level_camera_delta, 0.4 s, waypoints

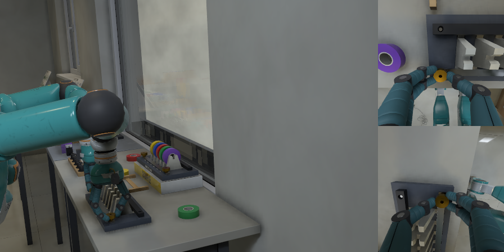R -237 447 1157, 0 100 0, -87 0 -49, 17, tips 0 -18 144, 12 17 146, -12 16 145. L -333 445 1385, -1 100 1, 34 1 -94, 17, tips 0 18 145, 12 -16 146, -12 -16 146. Base. Camera 487, -1 18 98, 100 6 0

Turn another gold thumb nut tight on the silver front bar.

R501499498500594500485t500513495i500491497m500491497 L500499501500594500485t500491497i500507498m500506498 B500500500
